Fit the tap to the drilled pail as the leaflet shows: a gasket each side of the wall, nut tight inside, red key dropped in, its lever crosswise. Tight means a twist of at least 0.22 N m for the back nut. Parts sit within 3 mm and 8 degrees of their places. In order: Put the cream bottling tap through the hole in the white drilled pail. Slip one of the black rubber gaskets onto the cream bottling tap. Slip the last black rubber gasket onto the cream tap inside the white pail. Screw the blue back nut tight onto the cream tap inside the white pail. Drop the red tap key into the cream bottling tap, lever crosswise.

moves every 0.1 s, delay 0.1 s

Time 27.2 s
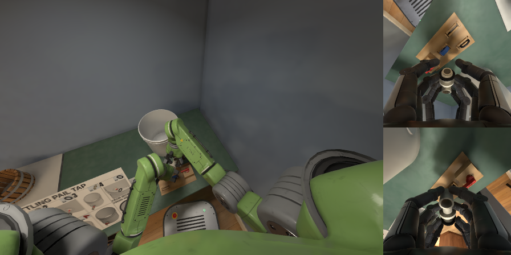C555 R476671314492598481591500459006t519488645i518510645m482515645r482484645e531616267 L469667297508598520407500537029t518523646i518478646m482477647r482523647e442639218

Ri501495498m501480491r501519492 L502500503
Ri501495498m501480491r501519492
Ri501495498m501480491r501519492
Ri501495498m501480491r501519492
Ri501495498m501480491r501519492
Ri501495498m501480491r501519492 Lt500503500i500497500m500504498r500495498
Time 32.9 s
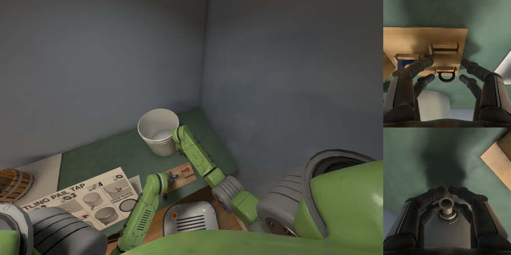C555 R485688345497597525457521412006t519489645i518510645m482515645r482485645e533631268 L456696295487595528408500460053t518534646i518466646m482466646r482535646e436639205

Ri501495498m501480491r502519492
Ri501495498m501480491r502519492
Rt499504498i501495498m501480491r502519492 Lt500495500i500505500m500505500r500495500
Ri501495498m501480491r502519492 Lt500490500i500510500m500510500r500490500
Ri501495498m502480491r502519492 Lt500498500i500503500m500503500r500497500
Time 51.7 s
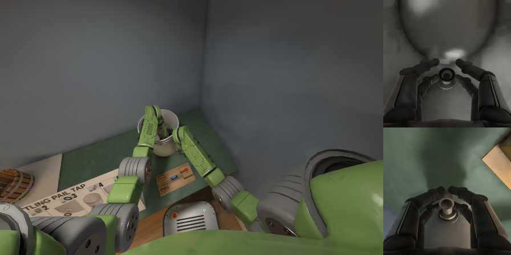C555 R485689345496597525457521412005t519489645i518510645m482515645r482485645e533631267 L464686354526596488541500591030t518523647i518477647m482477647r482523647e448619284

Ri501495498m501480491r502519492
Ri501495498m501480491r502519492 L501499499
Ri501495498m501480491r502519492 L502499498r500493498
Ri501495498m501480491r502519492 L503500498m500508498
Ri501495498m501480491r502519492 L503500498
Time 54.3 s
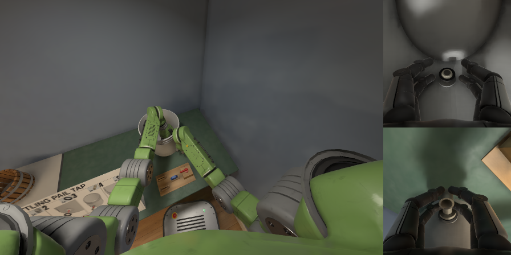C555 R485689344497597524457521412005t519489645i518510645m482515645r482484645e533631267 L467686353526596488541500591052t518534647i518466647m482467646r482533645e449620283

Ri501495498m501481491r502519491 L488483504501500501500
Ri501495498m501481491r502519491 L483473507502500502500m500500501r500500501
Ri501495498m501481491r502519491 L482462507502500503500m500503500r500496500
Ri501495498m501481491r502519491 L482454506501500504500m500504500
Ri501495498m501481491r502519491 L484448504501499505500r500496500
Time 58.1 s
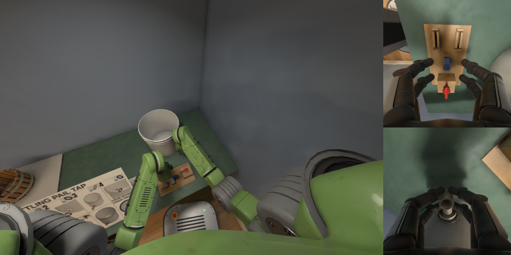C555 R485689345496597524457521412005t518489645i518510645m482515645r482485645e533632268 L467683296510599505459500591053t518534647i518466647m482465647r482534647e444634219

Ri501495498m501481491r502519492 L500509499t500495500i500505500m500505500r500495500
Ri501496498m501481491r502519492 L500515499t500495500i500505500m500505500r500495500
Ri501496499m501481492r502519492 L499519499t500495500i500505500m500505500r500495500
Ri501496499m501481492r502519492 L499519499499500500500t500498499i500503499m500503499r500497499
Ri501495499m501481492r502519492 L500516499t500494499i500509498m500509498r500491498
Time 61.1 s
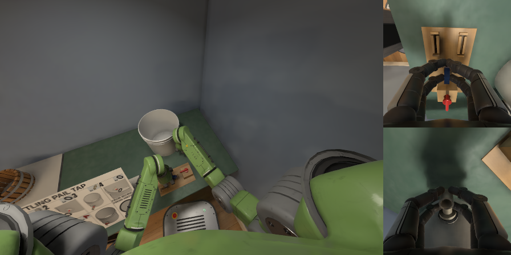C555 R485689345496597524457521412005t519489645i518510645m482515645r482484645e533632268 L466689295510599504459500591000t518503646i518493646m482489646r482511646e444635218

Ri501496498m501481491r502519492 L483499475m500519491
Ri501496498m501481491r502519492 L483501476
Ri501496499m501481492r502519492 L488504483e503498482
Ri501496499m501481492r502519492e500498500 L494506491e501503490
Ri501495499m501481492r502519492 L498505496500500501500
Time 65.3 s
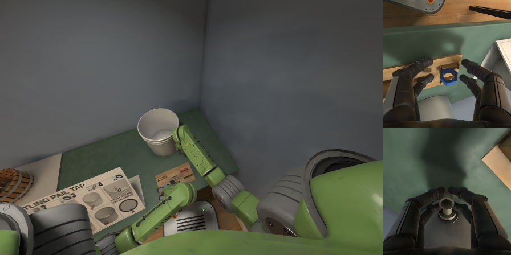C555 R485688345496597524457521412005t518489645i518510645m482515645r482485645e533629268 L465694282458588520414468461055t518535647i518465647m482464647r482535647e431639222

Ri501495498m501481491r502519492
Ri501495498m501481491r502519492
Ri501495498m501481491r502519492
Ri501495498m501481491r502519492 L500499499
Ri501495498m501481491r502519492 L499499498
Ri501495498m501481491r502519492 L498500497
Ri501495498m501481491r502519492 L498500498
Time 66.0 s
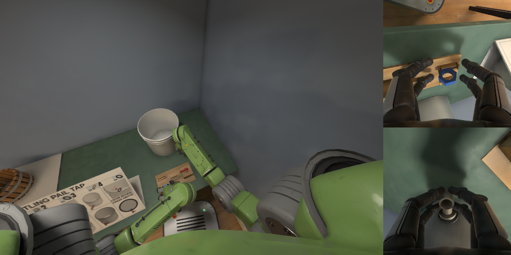C555 R485688345496597524457521412005t518489645i518510645m482515645r482484645e533629268 L465694281458588520414468461055t518535647i518465647m482464647r482535647e430638222

Ri501495498m501481491r502519492 L499499498
Ri501495498m501481491r502519492
Ri501495498m501481491r502519492 L500500499
Ri501495498m501481491r502519492
Ri501495498m501481491r502519492
Ri501495498m501481491r502519492 Lt500494500i500506500m500506500r500494500
Ri501495498m501481491r502519492 Lt500488500i500511500m500511500r500489500
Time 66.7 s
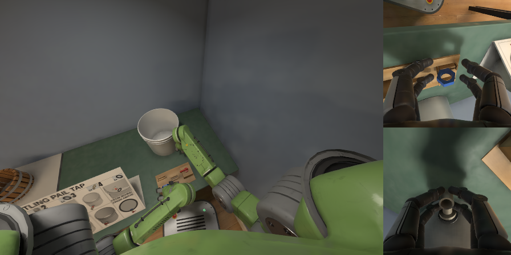C555 R485688345496597524457521412005t518489645i518510645m482515645r482484645e533629268 L464694281458588520414468461055t518535647i518465647m482464647r482535647e430638221

Rt500504498i501495498m501481491r502519492 Lt500487500i500512500m500512500r500488500
Ri501495498m501481492r502519492 Lt500498499i500503499m500503499r500497499
Ri501495498m501481491r502519492 Lt500493498i500511497m500511497r500489497
Ri501495498m501481491r502519492 Lt500488496i500518494m500518494r500482494
Ri501495498m501481491r502519492 Lt500483495i500523492m500524492r500476492
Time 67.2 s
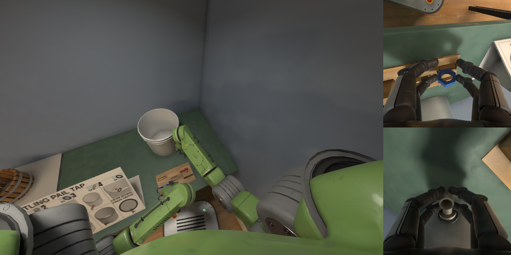C555 R485688345496597525457521412004t519489645i518510645m482515645r482484645e533629268 L464694281458588520414468461028t518522646i518478645m482475646r482525646e430638221

Ri501495498m501481491r502519492 Li500516494
Ri501495498m501481491r502519492 Lt500497498i500506498m500520493r500479493
Ri501495498m501481491r502519492 Lt500512505i500484507m500503501r500497501
Ri501495498m501481491r502519492 Li500483507
Ri501495498m501481491r502519492 Lm500504502r500496501
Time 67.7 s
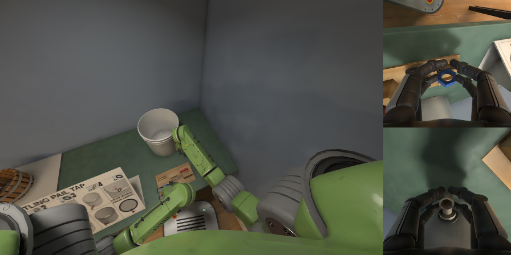C555 R485688345496597525457521412004t519489645i518510645m482515645r482484645e533629268 L464694281458588520414468461011t518515644i518489643m482475646r482525647e430638221

Ri501495498m501481491r502519492 L500499499m500506500r500494500
Ri501495498m501481491r502519492 L500498499
Ri501495498m501481491r502519492 L500496500m500507499r500493499
Ri501495498m501481491r502519492 L500494500m500508498r500492498
Ri501495498m501481491r502519492 L500491499
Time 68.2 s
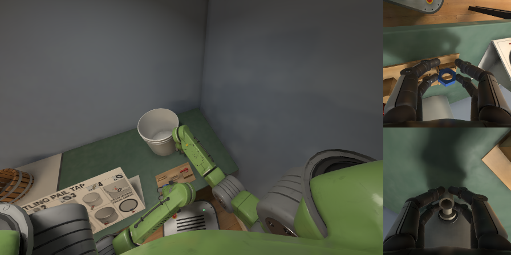C555 R485688345496597525457521412004t519489645i518510645m482515645r482484645e533629268 L464693281458589520414468461026t518521647i518479646m482475648r482525648e430638221

Ri501495498m501481491r502519492 L501488499m500509497r500491497
Ri501495498m501481491r502519492 L501489499
Ri501495498m501481491r502519492 L500492499m500510497r500490496
Ri501495498m501481491r502519492 L500495500
Ri501495498m501481491r502519492 Lr500489496
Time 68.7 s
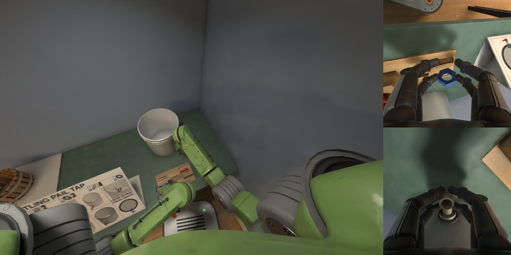C555 R485688345496597525457521412004t519489645i518510645m482515645r482484645e533629268 L464688281458589520414468461026t518521647i518479646m482476648r482525647e430637221

Ri501495498m501481491r502519492 L501499499m500511497
Ri501495498m501481491r502519492 L501499499m500512496r500488497
Ri501495498m501481491r502519492
Ri501495498m501481491r502519492 Lr500487497
Ri501495498m501481491r502519492 L500497499m500513496r500486496
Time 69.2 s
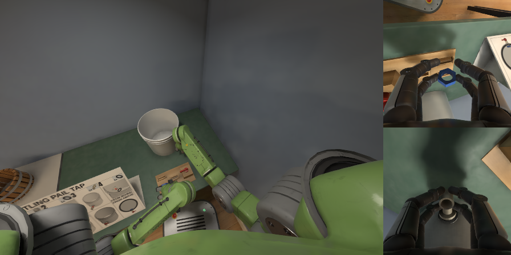C555 R485688345496597525457521412004t519489645i518510645m482515645r482484645e533629268 L464688281458588520414468461026t518521647i518479646m482476647r482525647e430637221

Ri501495498m501481491r502519492 L501493499
Ri501495498m501481491r502519492 L501486500r500485496
Ri501495498m501481491r502519492 L500477501500502500500m500514495
Ri501495498m501481491r502519492 L499469506499506500500r500484495
Ri501495498m501481491r502519492 L498462514498512499500m500515495
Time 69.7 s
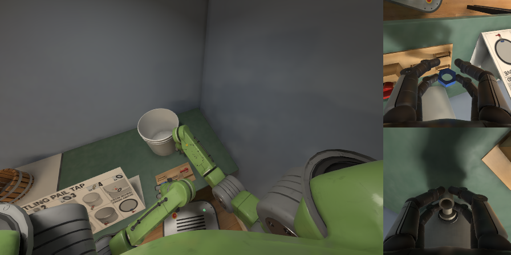C555 R485688345496597524457521412004t519489645i518510645m482515645r482484645e533629268 L464680282459589521413468463026t518521647i518479646m482476647r482525647e430634221

Ri501495498m501481491r502519492 L497459522498519498500r500483495
Ri501495498m501481491r502519492 L496458529497526497500
Ri501495498m501481491r502519492 L494458534497530497500m500516495r500482494
Ri501495498m501481491r502519492 L493460536497531498500
Ri501495498m501481491r502519492 L492462536498532498500m500517495r500481494e522490510
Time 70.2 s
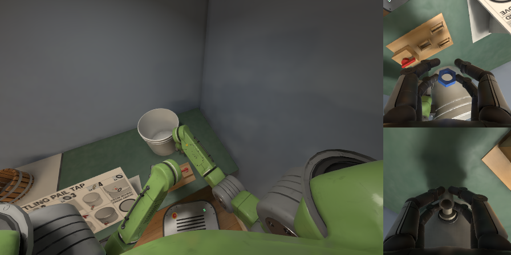C555 R485688345496597525457521412004t519489645i518510645m482515645r482484645e533629268 L462657297476592530404473507026t518521647i518479646m482476647r482524647e436629219

Ri501495498m501481491r502519492e500502500 L490464536498532499500e521488515
Ri501495498m501481491r502519492e500505500 L488467537499532499500r500480494e519487522
Ri501495498m501481491r502519492 L486470538501533498500m500518495
Ri501495498m501481491r502519492 L486473538501534498500r500480493
Ri501495498m501481491r502519492 L486479537501533498500m500519494r500480493
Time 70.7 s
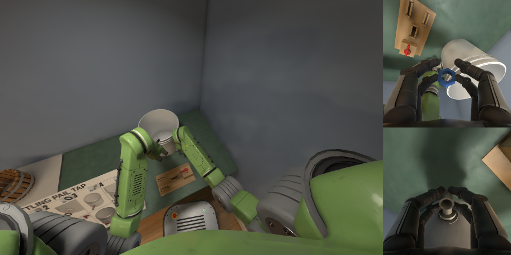C555 R485689345496597524457521412004t519489645i518510645m482515645r482484645e533632268 L456641318500594535425477562026t518521647i518479646m482476647r482524647e447624230

Ri501495498m501481491r502519492 L488484535500532498500m500520494r500479493
Ri501495498m501481491r502519492e500501500 L491490532498529498500e495485544
Ri501495498m501481491r502519492e500502500 L495494530497527499500m500521494e493487545
Ri501495498m501481491r502519492 L499498529496525500500m500521493
Ri501495498m501481491r502519492 L501501527495524501500m500522493r500478492
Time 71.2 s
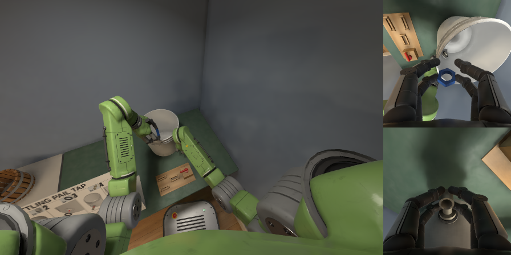C555 R485689345496597525457521412004t519489645i518510645m482515645r482485645e533632267 L451635337521595524470483594026t518521647i518479646m482476647r482523647e446615253

Ri501495498m501481491r502519492 L502502525495523502500
Ri501495498m501481491r502519492 L504505524495523503500m500523492
Ri501495498m501481491r502519492 L505509524495523504500
Ri501495498m501481491r502519492 L506516524495523505500m500524492r500477492
Ri501495498m501481491r502519492 L507525523496522505500
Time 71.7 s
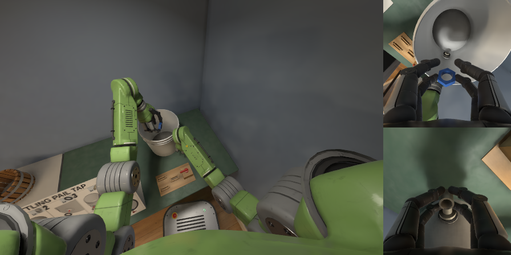C555 R485689345497597525457521412004t519489645i518510645m482515645r482484645e533632267 L452638351523597503515494599026t518521647i518479646m482476647r482523647e444602274

Ri501495498m501481491r502519492 L506535519497519504500m500524491
Ri501495498m501481491r502519492 L506546512498513502500m500525491r500476491
Ri501495498m501481491r502519492 L506552505498507500500
Ri501495498m501481491r502519492 L506554500498503499500
Ri501495498m501481491r502519492 L506551497496501499500m500526490r500475491
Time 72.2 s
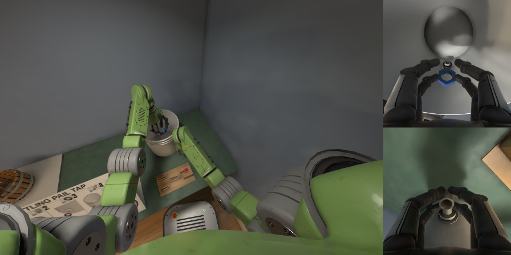C555 R485689344496597525457521412004t519489645i518510645m482515645r482484645e533632267 L454661358519598490540501592026t518521647i518479646m482476647r482523647e445605287

Ri501495498m501481491r502519492 L507547496493500499500
Ri501495498m501481491r502519492 L508541497491499499500m500527490
Ri501495498m501481491r502519492 L508533497489499499500m500527489r500474490
Ri501495498m501481492r502519492 L507524497489499500500
Ri501495498m501481492r502519492 L506516497490499501500m500528489
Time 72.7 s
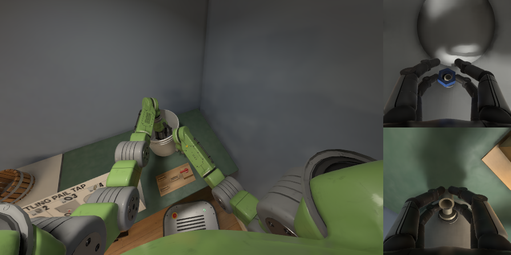C555 R485689344496597525457521412004t519489645i518510645m482515645r482484645e533632267 L457683357522594473540516590026t518521647i518479646m482476647r482523647e446609296

Ri501495498m501481491r502519492e500499501 L505510497492499501500e502493521
Ri501495498m501481491r502519492 L504507497494499500500r500473490
Ri501495498m501481491r502519492 L503505497495499500500m500528488r500473489
Ri501495498m501481491r502519492 L502502498m500529488
Ri501495498m501481491r502519492e499499501 L501501498499500501500r500472489e501499505
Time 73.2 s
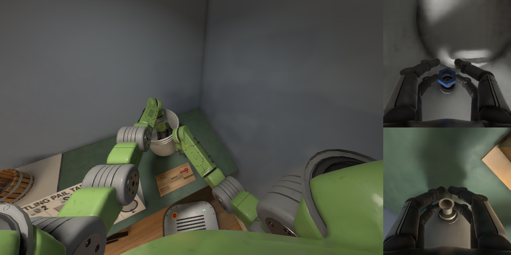C555 R485688344496597525457521412004t519489645i518510645m482515645r482484645e533631267 L459687356522589461539529588026t518521647i518479646m482476647r482524647e446602308

Ri501495498m501481491r502519492 Le500502502
Ri501495498m501481491r502519492 L500498499500500500500m500530488
Ri501495498m501481491r502519492 Lr500471488
Ri501495498m501481491r502519492
Ri501495498m501481491r502519492 Lm500530487
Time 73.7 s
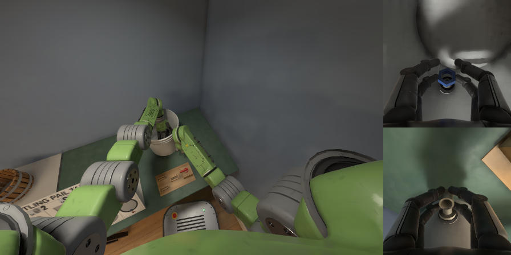C555 R485688344496597524457521412004t519489645i518510645m482515645r482484645e533630267 L459686356522589460539530587026t518521647i518479646m482476647r482524647e447601309

Ri501495498m501481491r502519492 Lm500531487r500470488
Ri501495498m501481491r502519492
Ri501495498m501481491r502519492 L501499497r500470487
Ri501495498m501481491r502519492 L502499497
Ri501495498m501481491r502519492 L504498496501499501500m500532486r500469487e502508495
Ri501495498m501481491r502519492 L506498496e504510491
Ri501495498m501481492r502519492 L507500494501499502500e504510494
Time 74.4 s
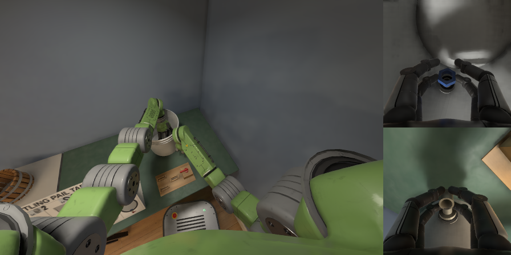C555 R485688344496597524457521412004t519489645i518510645m482515645r482485645e533631267 L460687355521590461538529588026t518521647i518479646m482477647r482524647e447604307

Ri501496498m501481492r502519492 L507499495m500533486r500468486
Ri501496498m501481491r502519492 L505499496
Ri501496498m501481491r502519492 L503499497
Ri501495499m501481492r502519492 L502499497m500533485
Ri501495499m501481492r502519492 Lm500534485r500467486
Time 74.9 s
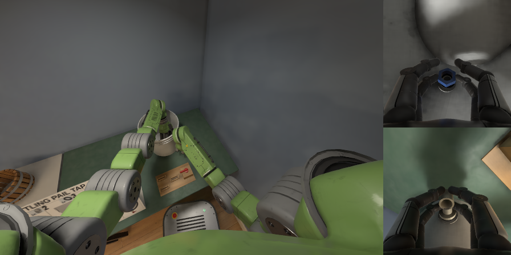C555 R485689344496597525457521412004t519489645i518510645m482515645r482485645e533631267 L463688354520590462537529588026t518521647i518479646m482477647r482523647e449608304

Ri501495499m501481492r502519492 Lr500467485
Ri501495498m501481492r502519492
Ri501495498m501481492r502519492
Ri501495498m501481492r502519492 Lm500535484r500466485
Ri501496498m501481492r502519492
Ri501496498m501481492r502519492 Lr500466484
Ri501496498m501481492r502519492 L501498498
Rt499503499i501495498m501481492r502519492 Lm500536484r500465484
Ri501495498m501481491r502519492 L500499498m500536483
Ri501495498m501481491r502519492
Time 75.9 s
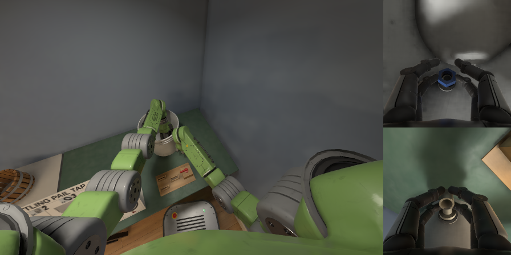C555 R485689344496597525457521412004t518489645i518510645m482515645r482485645e533631267 L463687354520590462537529588026t518521647i518479646m482477647r482523647e449608304

Ri501495498m501481491r502519492 L500499498
Ri501496498m501481491r502519492 Lr500464483
Ri501496498m501481491r502519492 Lm500537483
Ri501496498m501481491r502519492
Ri501496498m501481491r502519492 L502500498
Ri501496498m501481491r502519492 L503500498r500463482
Ri501496498m501481491r502519492 L503499497
Ri501496498m501481491r502519492 L503499497
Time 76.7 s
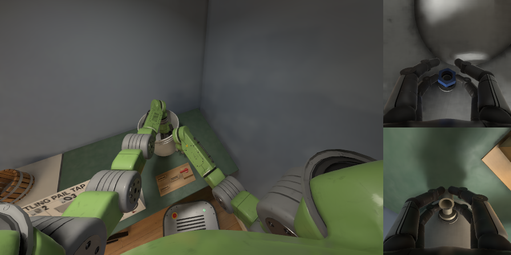C555 R485689344496597525457521412004t518489645i518510645m482515645r482485645e533631267 L464688354520590462537529588026t518521647i518479646m482477647r482523647e449608304

Ri501496499m501481492r502519492 L504499497m500537482
Ri501496499m501481492r502519492 L504499497
Ri501496499m501481492r502519492 L503499497
Ri501495498m501481491r502520491 L502499497
Ri501495498m501481491r502519492
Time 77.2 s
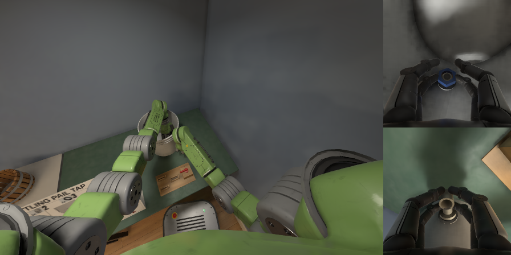C555 R485689344496597524457521412005t518489645i518510645m482515645r482485645e533631267 L465688353520590462537529588026t518521647i518479646m482477647r482523647e450610303

Ri501495498m501481491r502519492 L501499498
Ri501495498m501481491r502519492
Rt500504498i501495498m501481491r502519492
Rt500502499i501498499m501490496r501510496
Rt499500500i500499500m500499500r500501500
Rt500499500i500501500m500501500r500499500
Rt500498500i500502500m500501500r500498500
Rt500497500i500503500m500502500r500498500
Rt500497500i500503500m500502500r500498500
Rt500488501i500513501m500510501r500491501
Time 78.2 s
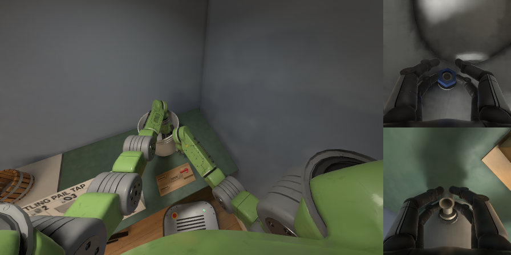C555 R485689344496597525457521412010t518486645i518513645m482518646r482482645e533631267 L465688353520590462537529588026t518521647i518479646m482477647r482523647e450610302

Rt500481501i500521501m500515501r500485501
Rt500482501i500526500m500516501r500484501
Ri500514500m500510500r500490500
Rt500496500i500504500m500504500r500496500
Rr500499500
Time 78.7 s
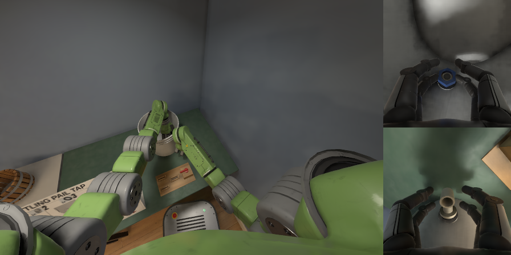C555 R485689344496597525457521412055t518466646i518537646m482535646r482466646e533631267 L466688353520590462537529588026t518521647i518479646m482477647r482523647e450610302

R501499498500500499500
R503498498499499498500
R506496496498499497500
R510494495498499495500
R510495494497499494500
R507495496498499496500
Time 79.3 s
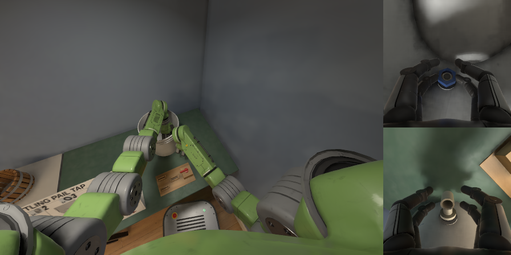C555 R488687343501597522459521411053t518465646i518535646m482535646r482466646e533630267 L466688353520590462537529588026t518521647i518479646m482477647r482523647e450610302

R504497498499499498500
hold
hold
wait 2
Rt500505500i500495500m500495500r500505500
R500500499t500511500i500489500m500489500r500511500 L500499498500499499500
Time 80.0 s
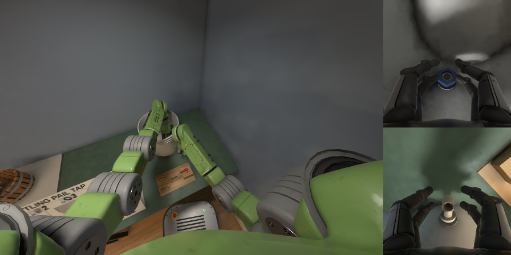C555 R490686342504598520461520410053t518466646i518535646m482535646r482466646e533629267 L466688353520590462537529588026t518521647i518479646m482477647r482523647e450610302

R500501499t500512500i500488500m500488500r500512500
R501501499t500512500i500488500m500488500r500512500 L500499499
R501500499499500500500t500502499i500497499m500497499r500503499
R500500500496500501500t500508497i500487496m500487496r500513496 L500499499499500500500
R501499501489500505500t500503500i500497500m500496500r500504500
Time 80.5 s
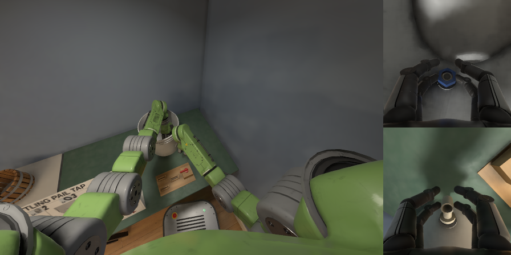C555 R490687342504598519461519410026t518479646i518521646m482521646r482479646e533629267 L466688353521590462536529588026t518521647i518479646m482477647r482523647e450610302

R501499502480500509500t500504500i500495499m500494499r500506499 L500498499500500499500
R502501504470500513500t500508497i500488496m500484494r500516494 L500499498
R503501505463500516500t500515493i500477489m500473487r500526488
R503499504465500515500t500514493i500479490m500472487r500526488
R502499503471500513500t500507497i500489495m500474488r500524489
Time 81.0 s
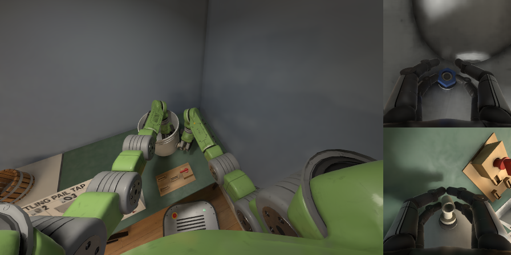C555 R490687343483594469463465414000t518492642i518504640m482519646r482483645e529622287 L466688353522589461537529588026t518521647i518479646m482477647r482523647e450609303

R502501502475500512500t500503499i500496498m500478490r500521491e498480554 Le500497502
R502500501480500509500t500502500i500497499m500480492r500519493 L500498498500500499500
R501499499486501506500t500501500i500498500m500481493r500518494
R501499498494501503500t500501500i500499500m500482493r500517494e500493517
Rt500499500i500501500m500484494r500515494
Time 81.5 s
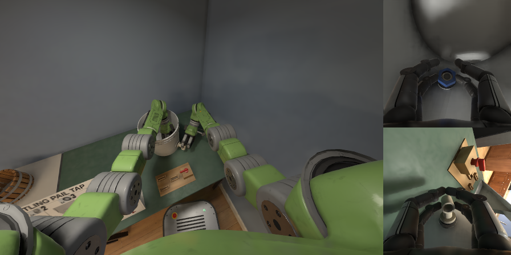C555 R490686343468571437472429435000t518491643i518504641m482519646r482482645e528609314 L466687352523589461537529588026t518521647i518479646m482477647r482523647e450608302

R501499497i500502500m500486495r500514495
Rt500498501i500503501m500487496r500512496
Rt500499500i500501501m500486495r500514495
Rt500501500i500499500m500485495r500515495
Rt500500499i500499500m500486495r500514495
Rt500493502i500508502m500494498r500505498e499501503
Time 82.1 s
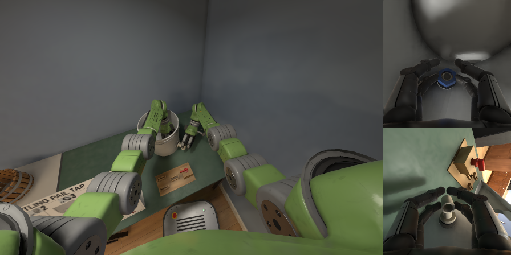C555 R490686343468571437472430435001t518489643i518506642m482519646r482482646e528609314 L466687353523589461537529588026t518521647i518479646m482477647r482523647e450608303

R501498499t500482503i500521504m500507500r500492500
R501497499t500478504i500526505m500514501r500486501
R501497498503500499500t500484502i500521503m500515501r500485501e501513491 Le500497502
R500498497510500495500m500510501r500490501e502529471
R499498495518500492500m500504500
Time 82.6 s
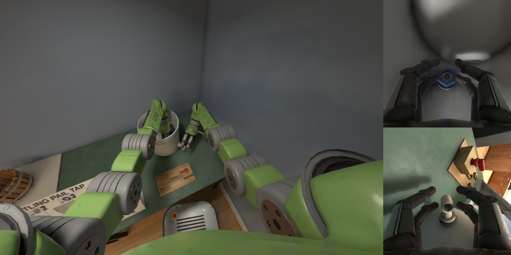C555 R490686343469572438471431434044t518469647i518529646m482530647r482471646e529612312 L466687353523589461537529588026t518521647i518479646m482477647r482523647e450608303

R498497493526499489500r500499500
R498496492532499486500e500531443 L500498497e500498502
R497497492537500483500e500518467 Le500501501
R497499492541500481500
R497500492545500481500
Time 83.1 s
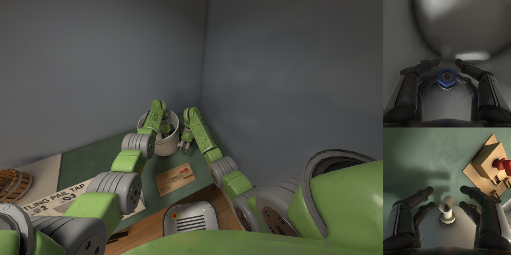C555 R490686342490598483461480410051t518467647i518534646m482534647r482466647e530628283 L466687353523589461537529588026t518521647i518479646m482477647r482523647e450608303

R497501492545500481500
R497502493543500482500
R497503494540500483500
R497503495532499486500
R498501496523499490500
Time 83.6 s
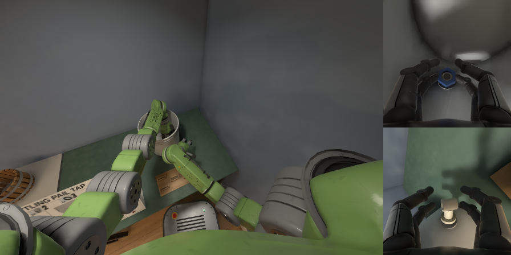C555 R490687341523578559468563429051t518467647i518534646m482534647r482466647e536638257 L466687353523589461537529588026t518521647i518479646m482477647r482523647e450609304

R499501498513499495500e501510497 Le500498501
hold
hold
hold
hold
